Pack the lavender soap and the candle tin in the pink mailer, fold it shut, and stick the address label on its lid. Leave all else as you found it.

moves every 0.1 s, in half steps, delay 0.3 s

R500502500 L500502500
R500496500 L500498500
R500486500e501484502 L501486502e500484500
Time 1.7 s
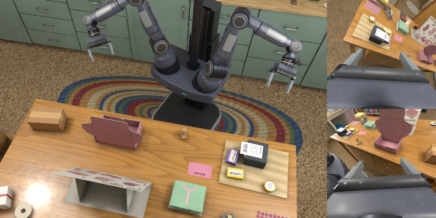C555 R411836576535548420407507464110e459773633 L646829512466563430408461509110e597770581

R501476502e500472500 L501476502e500472500
R501480502e500474500 L502480499e502474499
Re500488500 Le500488500
hold
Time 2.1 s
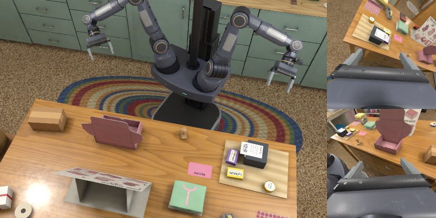C555 R411833576535548420407507464110e459772634 L646827512466563430408461509110e597769581

hold
hold
B500502501
B501511508
B501526518
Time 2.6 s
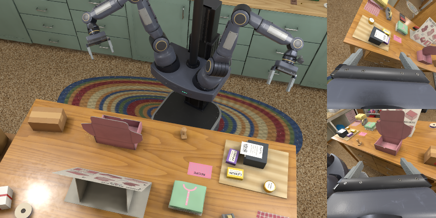C555 R411831576535548420407507464110e459768633 L646825511466563430408461509110e597765581

B501539526
B502542528
B502535524
B501519514
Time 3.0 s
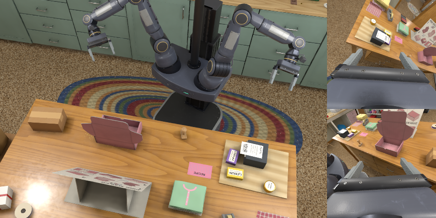C555 R415832571537548420408508462110e463768628 L651824512468563429408461507110e602765580

hold
hold
hold
hold
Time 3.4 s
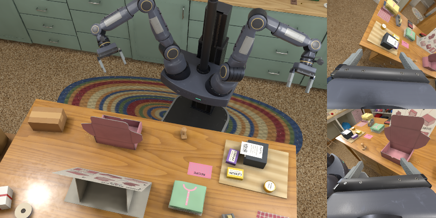C555 R431831552542549424411507456110e473768615 L671826509472563428408460501110e615765576

hold
hold
L498500504
hold
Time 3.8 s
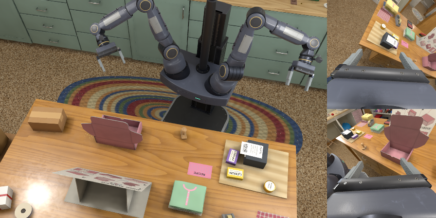C555 R430831554542548423411507456110e473768616 L670825511473563427408461501110e614765577

hold
L496514473503504498474
L493530441505508497500
L491542414509510496500
L489546408508510494500
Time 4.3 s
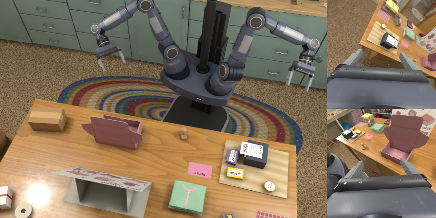C555 R430831554542548423411507456110e473768616 L670825510473563427408461501110e614765577

L485548405508510494500
L478548406508510494500
L472546407507508493500
L468548410506508491500
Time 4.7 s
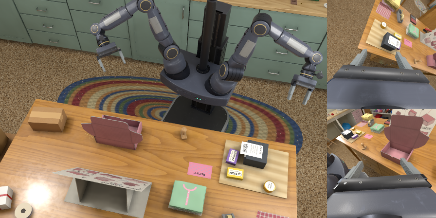C555 R430831554542548423411507456110e473768616 L668834492469568434407464506084e619765564

L465548412506508491500
L462548412506506491500
L458548412506504491500
L456546413506506491500
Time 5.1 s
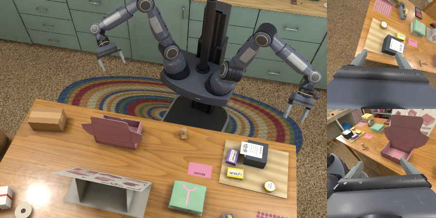C555 R430831554542548423411507456110e473768616 L662844471469574440406469510084e621766548

L456546413506506488500
L459546414504506485500
L458544412501506484500
L458544412500506483500
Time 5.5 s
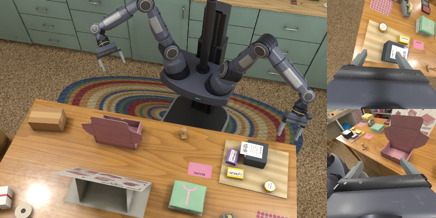C555 R430831554542548423411507456110e473768616 L653855452471579446404474513084e619769533

L456542413501504480500
L455542412499504478500
L458548415498506480500
L467554425497506482500e463552426
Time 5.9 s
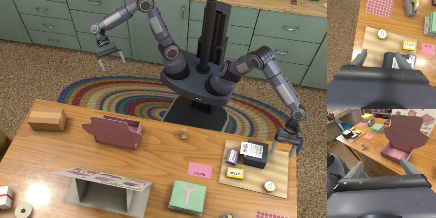C555 R430831554542548423411507456110e473768616 L644864433479583448403486517084e614775518

L480558448
L488556469499500496500
L498534490
hold
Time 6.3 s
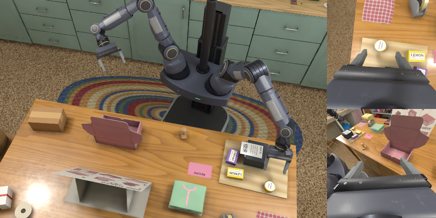C555 R430831554542548423411507456110e473768616 L635875415488585448402499521084e606783504

hold
hold
hold
hold
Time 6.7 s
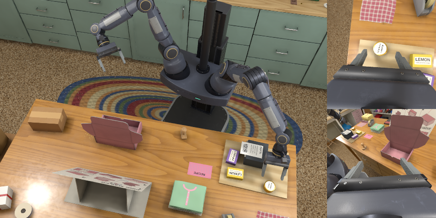C555 R430831554542548423411507456110e473768616 L635881412489585448402500521084e605788498

L501500504
L499500506
hold
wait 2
L500522493
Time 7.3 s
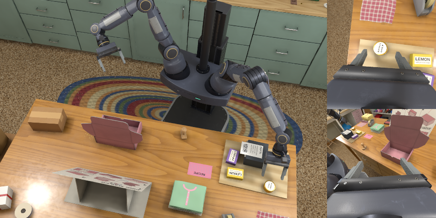C555 R430831554542548423411507456110e473768616 L635881413489585448402500521084e605788499

L500546483
L501556480
L499552484
L496542488
L498534490
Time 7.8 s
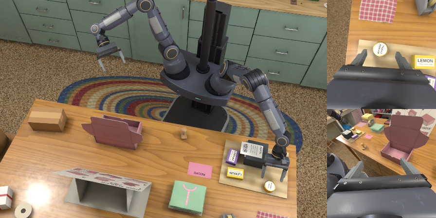C555 R430831554542548423411507456110e473768616 L635886410489585448402500521084e606791496

L497528492
L498524494
L499514498
L498504501
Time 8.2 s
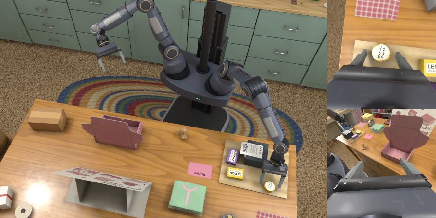C555 R430831554542548423411507456110e473768616 L634895407489585448402500521084e607798491

hold
hold
R500502503500500500491 L500500503499500498468
hold
hold
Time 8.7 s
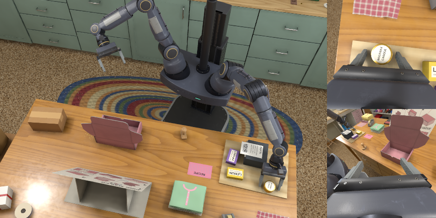C555 R430831554542548423411507456110e473768616 L634899406489585448402500521084e607800489

hold
hold
hold
R503504500 L500496503
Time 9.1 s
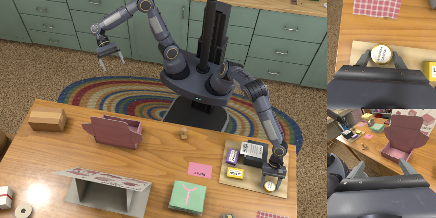C555 R430831554542549423411507456101e473768616 L634899406489585448402501521059e607800489

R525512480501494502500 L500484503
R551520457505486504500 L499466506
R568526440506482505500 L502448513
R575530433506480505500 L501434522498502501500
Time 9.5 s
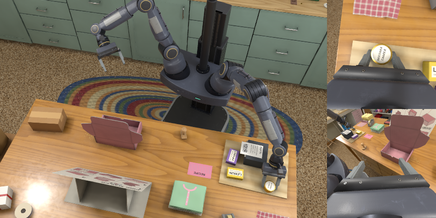C555 R430831553542549423411507456101e473768616 L634899406489585448402500521056e607800489

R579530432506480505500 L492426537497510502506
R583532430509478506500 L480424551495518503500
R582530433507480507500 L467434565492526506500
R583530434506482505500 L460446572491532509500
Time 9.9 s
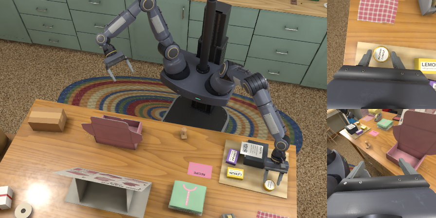C555 R446837539550554432417506444101e474768615 L634887409488584447402500522057e606794494

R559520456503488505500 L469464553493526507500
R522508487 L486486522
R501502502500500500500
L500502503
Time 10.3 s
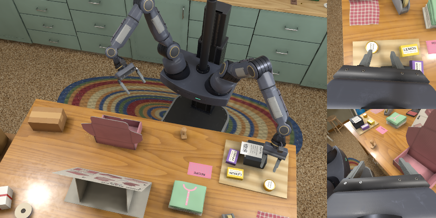C555 R463843524557559443426507433101e472768612 L628873422474580446409498540053e611780508

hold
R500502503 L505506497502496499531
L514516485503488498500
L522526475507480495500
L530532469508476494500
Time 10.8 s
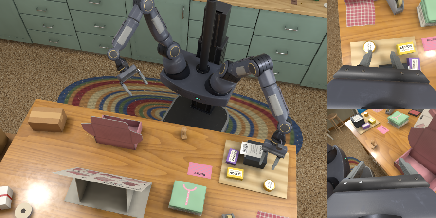C555 R465843523557560444427506432101e471768611 L627872423472580447410497543053e612779511

L530532469505476494500
L523526477504480495500
L512516486503486498500
L507506495502494499500
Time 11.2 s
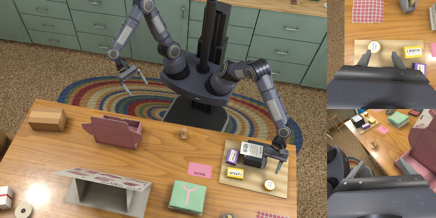C555 R465843523557560444427506432101e471768611 L632877418481583447405498531068e609783504

L501500502
hold
hold
L501524494
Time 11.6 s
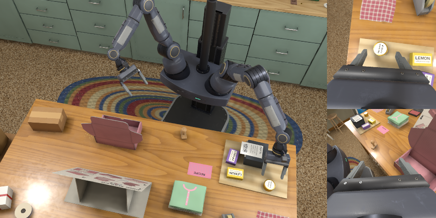C555 R465843523557560444427506432101e471768611 L635881414489585448402500521084e607787500

L501548484
L499558481
L499550484
L496542488
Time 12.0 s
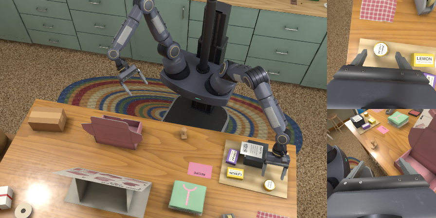C555 R465843523557560444427506432101e471768611 L635884412489585448402500521084e607788499

L498534490
L497528492
L497524495
L496514498
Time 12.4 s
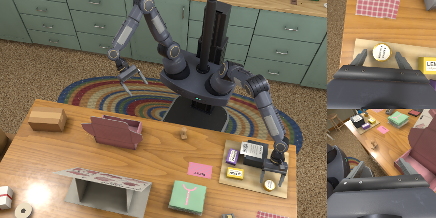C555 R465843523557560444427506432101e471768611 L635895409489585448402500521084e608796493

hold
hold
hold
L500500503500500500469
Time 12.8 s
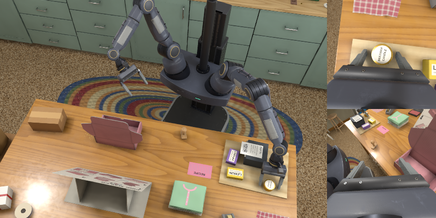C555 R465843523557560444427506432101e471768611 L634899407489585448402500521084e609799490

hold
hold
hold
hold
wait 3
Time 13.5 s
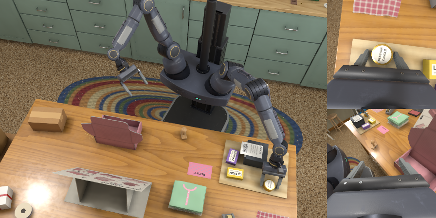C555 R465843523557560444427506432101e471768611 L634899407489585448402500521064e609799490

R513504494501498502500 L500490503
R538510478502494503500 L501476504
R564516462503490505500 L501458509
R579520452506486508500 L501440516
R584520449506486508500 L495426528498506501500
